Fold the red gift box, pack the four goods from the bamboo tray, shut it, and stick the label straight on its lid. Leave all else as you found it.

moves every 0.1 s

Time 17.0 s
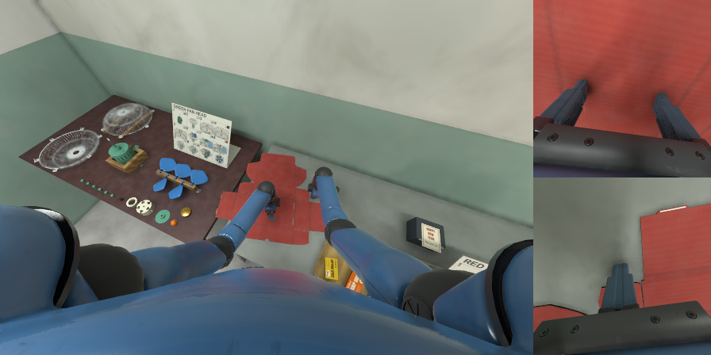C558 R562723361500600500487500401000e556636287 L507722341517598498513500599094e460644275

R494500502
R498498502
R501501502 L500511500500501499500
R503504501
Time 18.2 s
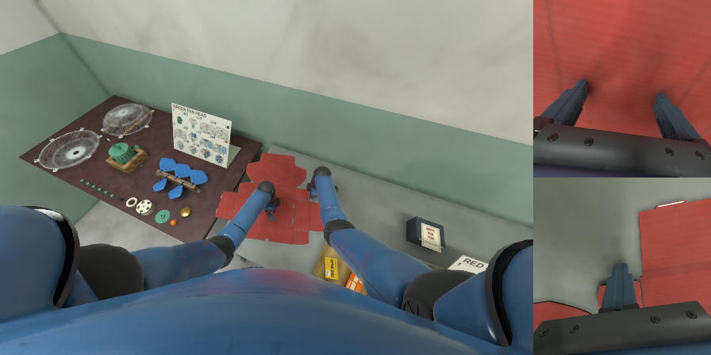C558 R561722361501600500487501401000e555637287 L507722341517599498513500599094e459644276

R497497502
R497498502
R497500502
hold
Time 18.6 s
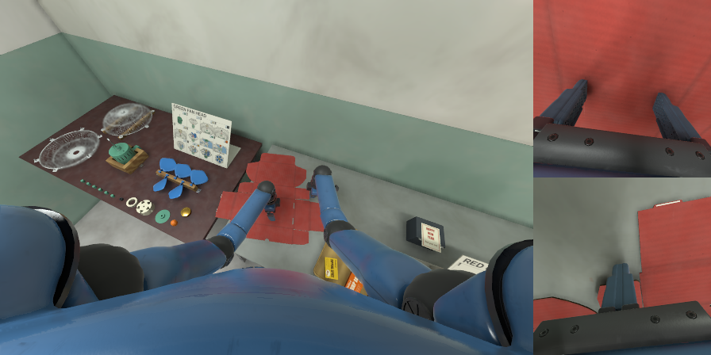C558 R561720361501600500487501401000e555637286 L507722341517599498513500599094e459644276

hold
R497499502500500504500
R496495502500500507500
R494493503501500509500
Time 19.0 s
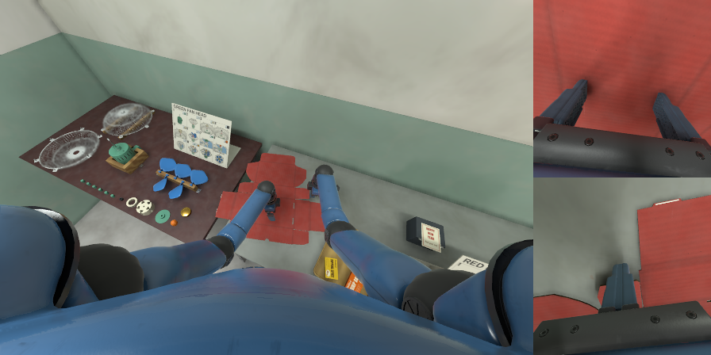C558 R561718361496600501487500401000e556637286 L507722341517599498513500599094e459644276

R493492503501500509500
R490491503501500509500
R487490503501500508500
R485489503500500507500
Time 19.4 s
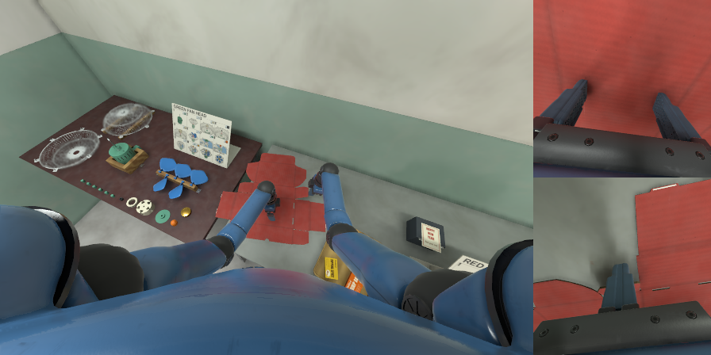C557 R557713362484599503487501401000e557638284 L507722341517599498513500599094e459644276

R482490504500500505500
R474494505500500503500
R466498506
R463503507499500498500
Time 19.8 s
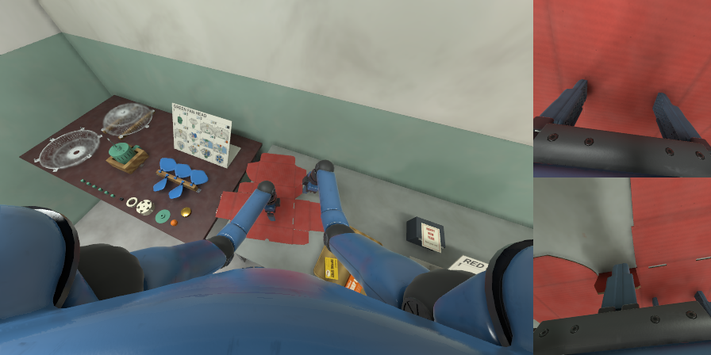C557 R548709363480598503486500401000e554638284 L507722341517598498513500599094e459644276

R463508507499500496500
R467515506499500494500
R472519505499500492500
R480521505499500492500
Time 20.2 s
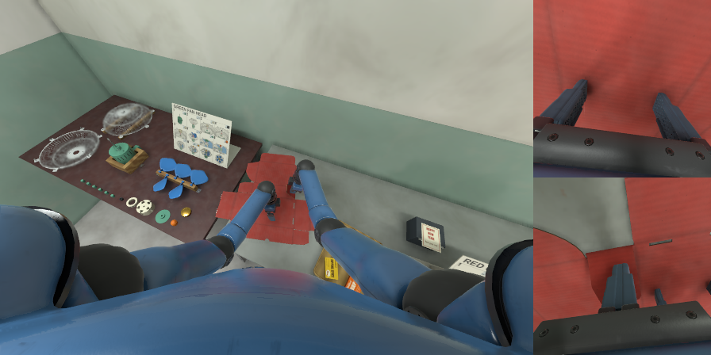C558 R533713365487599502486500401000e547636288 L507722341517598498513500599094e460644276

R487520504499500492500
R493515503499500493500
R497510502499500495500
hold
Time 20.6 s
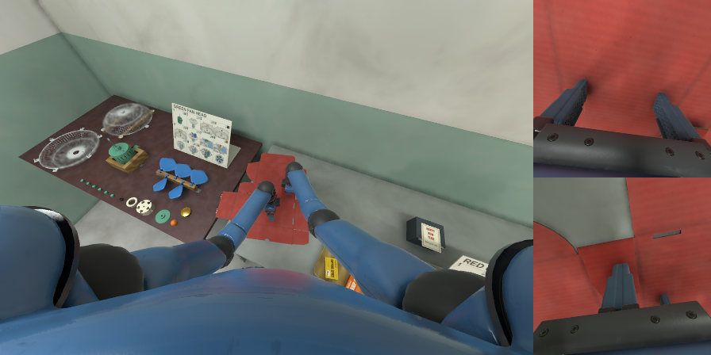C558 R528720366499600500486500401000e542632294 L507722341517598498513500599094e460644275

R502501502
R506492501501500506500
R512483500501500511500
R523480498501500513500
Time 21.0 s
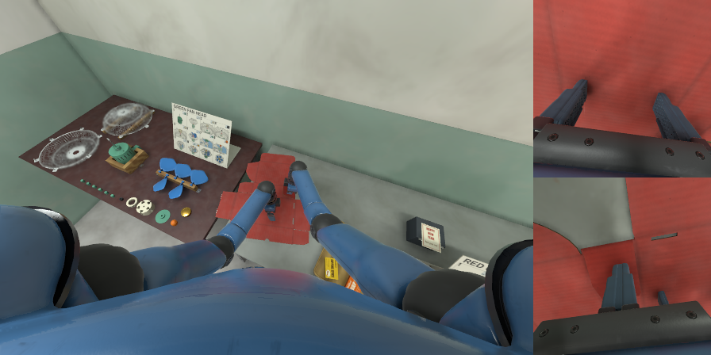C558 R531715366492600501486500401000e546635289 L508722341517598498513500599094e460644276

R533482497502500513500
R539488496501500510500
R542494494500499506500
R545500484500500501500
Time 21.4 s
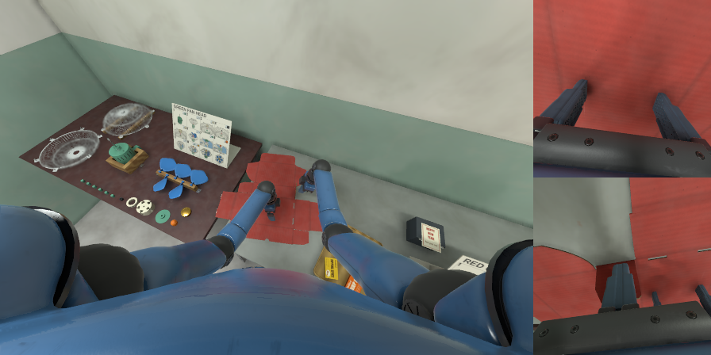C558 R546709363477597503487500401000e555639283 L507722341517598498513500599094e459644276

R547505471499500496500
R546507464498500493500
R544509462498500492500
R542513460498500490500
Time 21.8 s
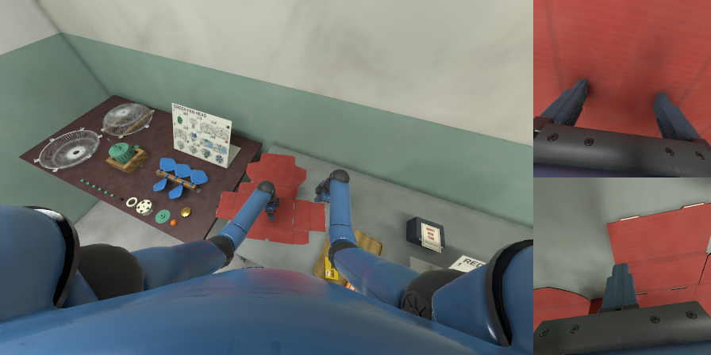C557 R566710348485599502487500401000e558644270 L507722341517598498513500599094e460644276

R538516459498500489500
R530516464498500491500
R522516472499500493500
R512519486499500495500
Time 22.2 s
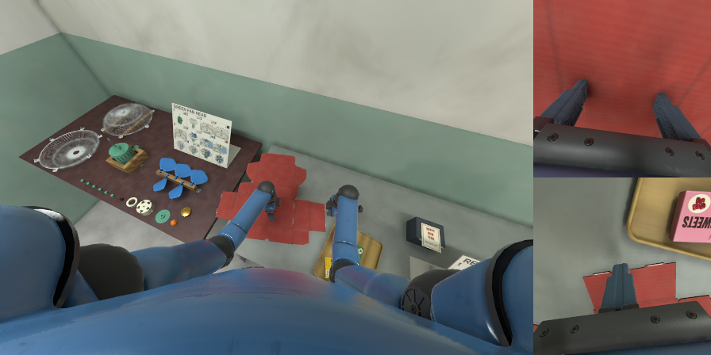C557 R580716332498600501487501401000e557648257 L507722341517598498513500599094e460644276

R503522497
R499518502
R498512502
R495506502
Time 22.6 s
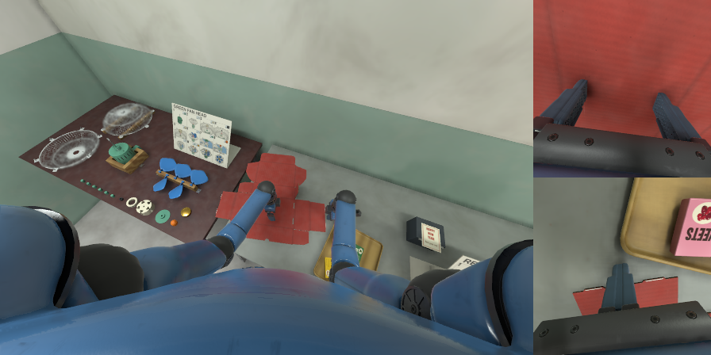C558 R580723330500600500487500401000e557647257 L507722341517598498513500599094e460644275

R492503503
R494500503
R498498502
R502500502
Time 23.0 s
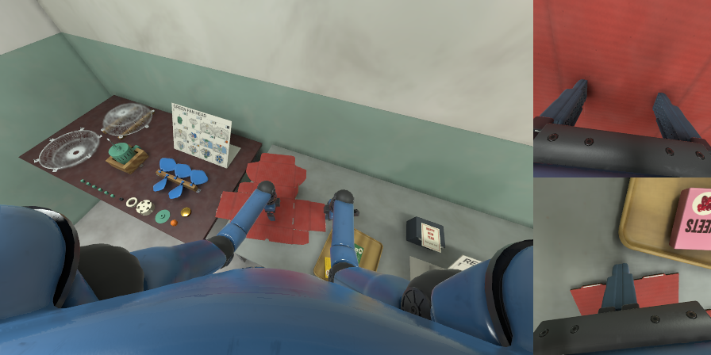C558 R578722331500600500486500401000e556648256 L507722341517599498513500599094e459644276

R504504501
R503506501
R500506502
R497504502
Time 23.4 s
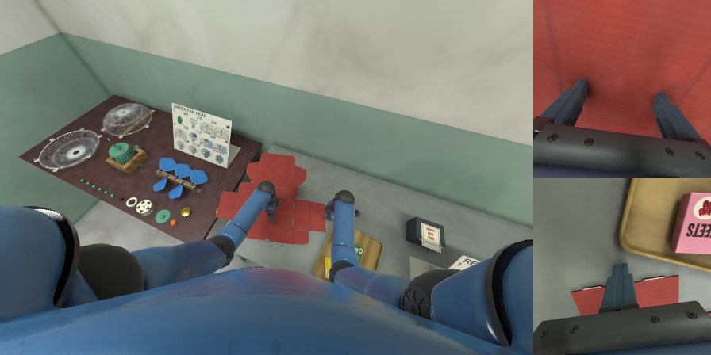C558 R579723331500600500486500401000e557647257 L507722341517598498513500599094e460644276

R495503503
R496501503
R498499502
R498498502
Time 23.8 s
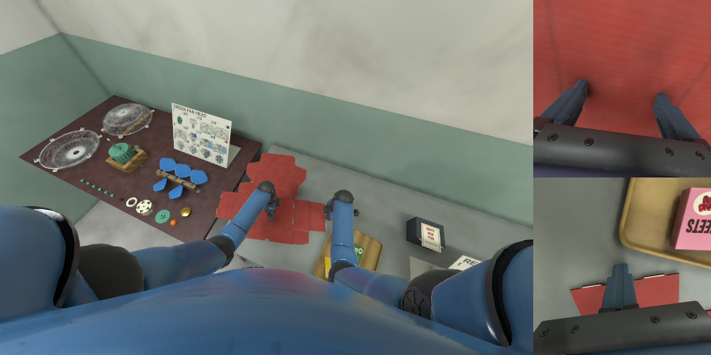C558 R578723331500600500486500401000e556648256 L507722341517599498513500599094e459644276

R498498502
R497497502
R497497502
hold
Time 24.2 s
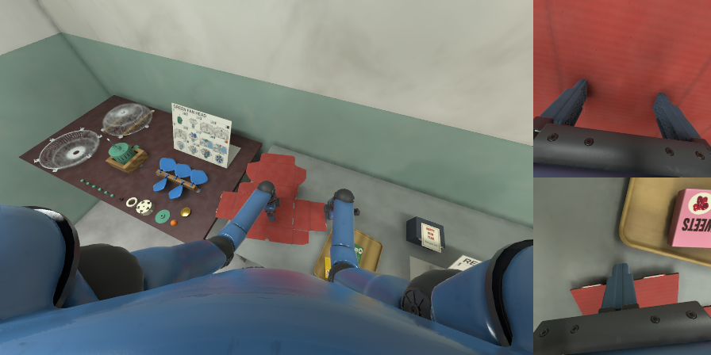C558 R578720331501600500486500401000e556648256 L507722341517599498513500599094e459644276

hold
hold
hold
hold
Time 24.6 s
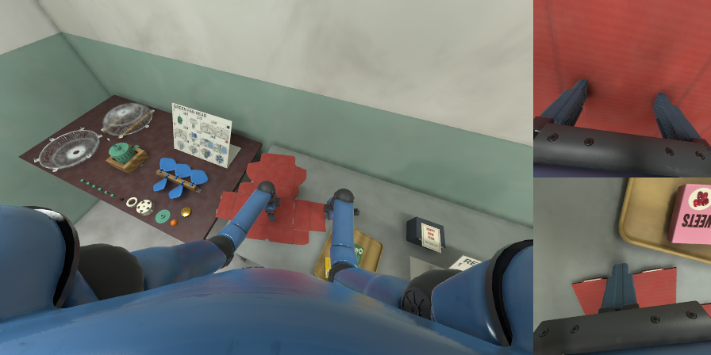C558 R578720331500600500487500401000e556648256 L508722341517598498513500599094e460644276

hold
R501502502
R500503503
R500503503
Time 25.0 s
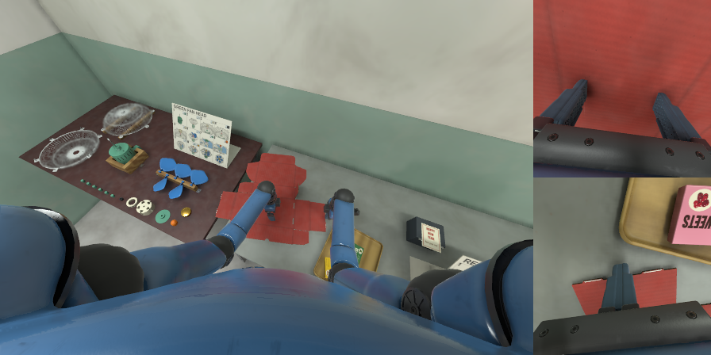C558 R578720331500600500486500401000e556648256 L507722341517598498513500599094e460644276

hold
hold
R500496502
R500489502
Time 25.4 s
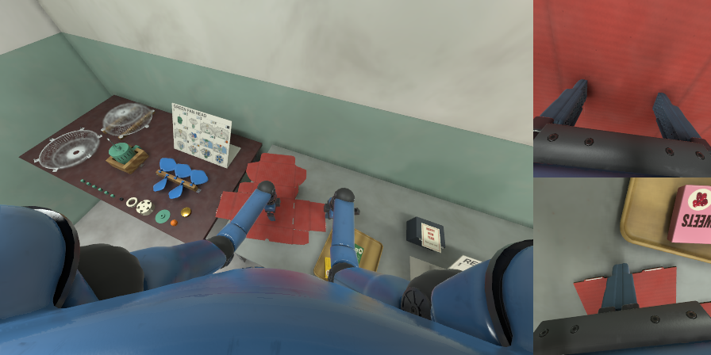C558 R578718331500600500486500401000e556648256 L507722341517598498513500599094e460644276

R500483501
R501481501
R507495501
R512511501
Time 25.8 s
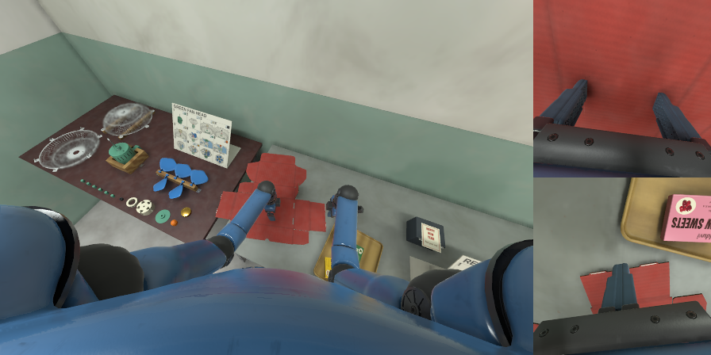C558 R580713331500600500486500401000e556648255 L507722341517598498513500599094e460644276

R510512501
hold
hold
hold
hold
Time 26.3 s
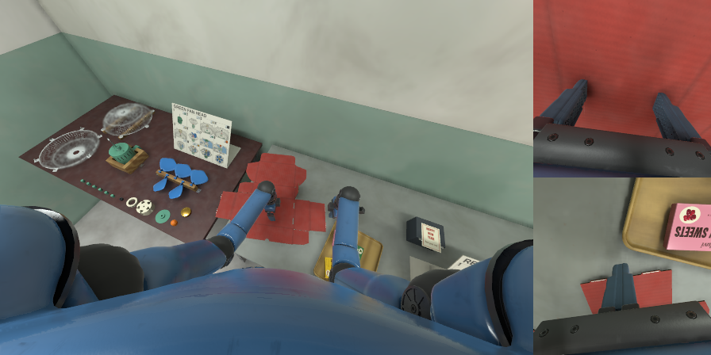C558 R581715331500600500486500401000e557648256 L507722341517598498513500599094e460644276

hold
R499502502
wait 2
R500503502
hold
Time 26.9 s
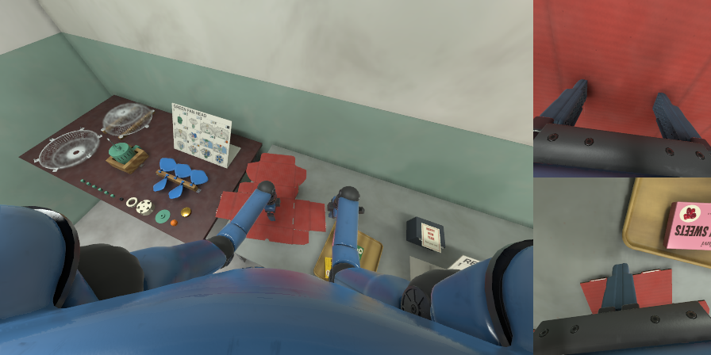C558 R581715331500600500486500401000e557648256 L507722341517598498513500599094e460644276

R501503502
R501509502
R500515502
R499517502
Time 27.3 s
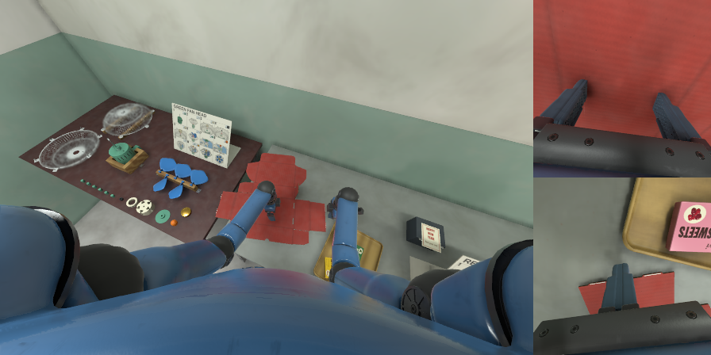C558 R581717331500600500486500401000e557647257 L507722341517598498513500599094e460644276

R499516502
R499513502
R498509502
R495506503
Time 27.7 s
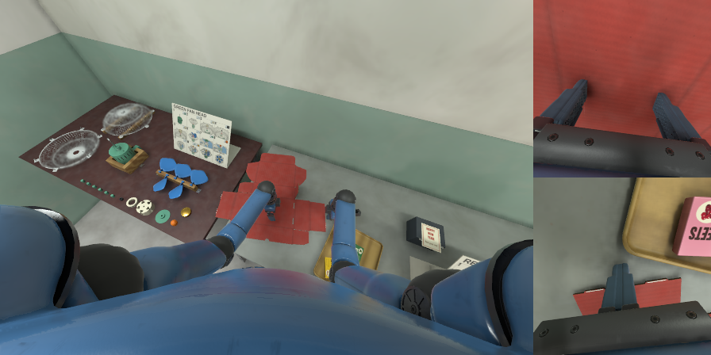C558 R580723331500600500486500401000e557647257 L507722341517598498513500599094e460644276

R492504503
R493501502
R497499501
R501501501
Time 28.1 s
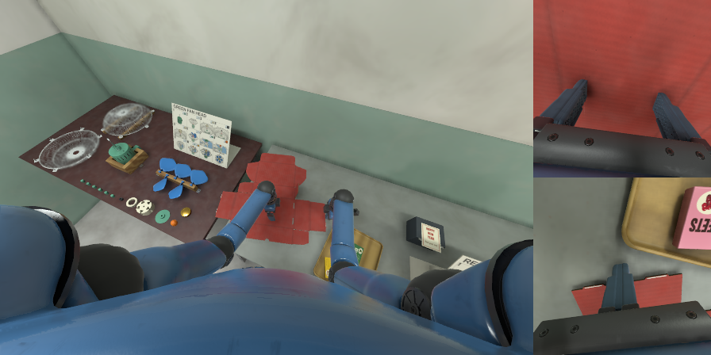C558 R578722332501600500486500401000e556647257 L507722341517599498513500599094e459644276

R504504501
R503505501
R500505502
R497505502
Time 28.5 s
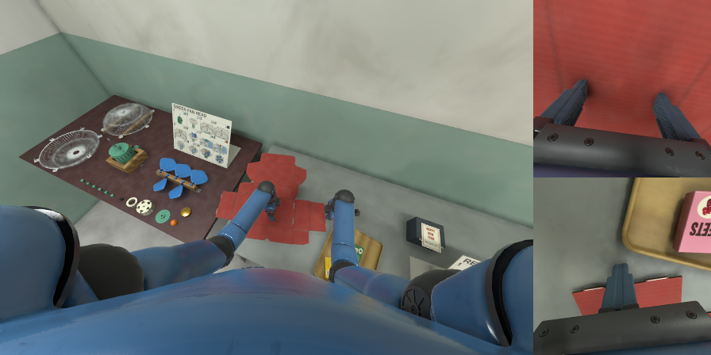C558 R579723331500600500486500401000e557647258 L507722341517598498513500599094e460644276

R495504502
R495502502
R497500502
R497499502
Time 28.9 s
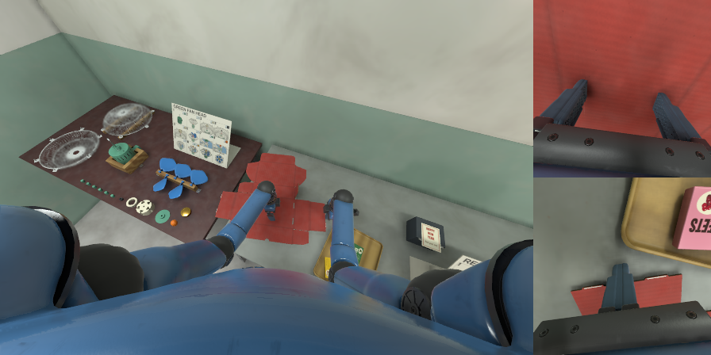C558 R578723331501600500486500401000e556647257 L507722341517599498513500599094e459644275

R497498502
R497497502
R497497502
hold
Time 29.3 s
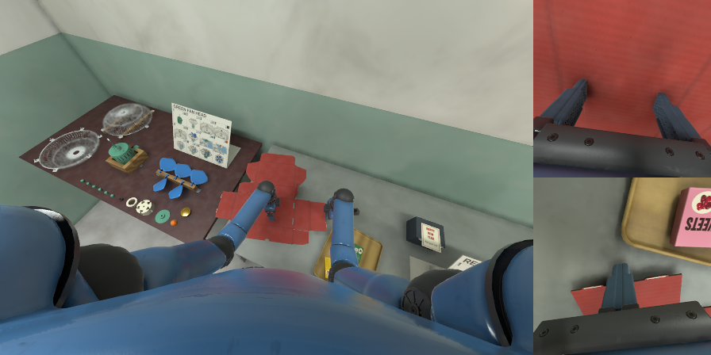C558 R578721331501600500486500401000e556648257 L507722341517599498513500599094e459644276

hold
hold
R497499502501500504500
R495495503501500507500
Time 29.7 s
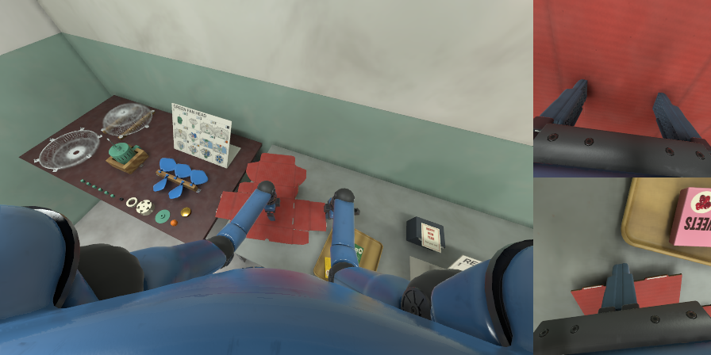C558 R578720331499600501486500401000e556648256 L507722341517599498513500599094e459644276

R494493503501500508500
R492491503501500509500
R489490503501500509500
R487489504501499508500
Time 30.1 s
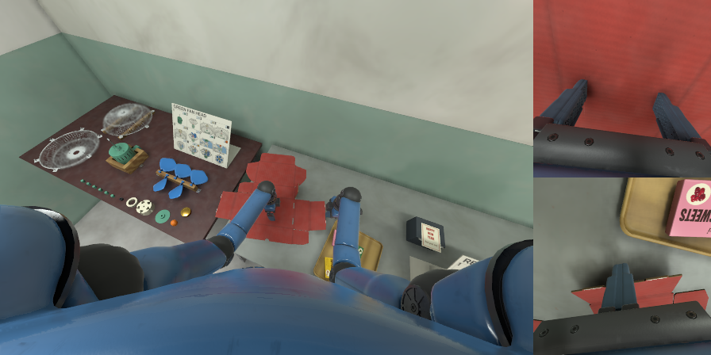C557 R576715332488599502486500401000e557648256 L507722341517599498513500599094e459644276

R484489504501500507500
R481491504500500506500
R473494505
R465497506
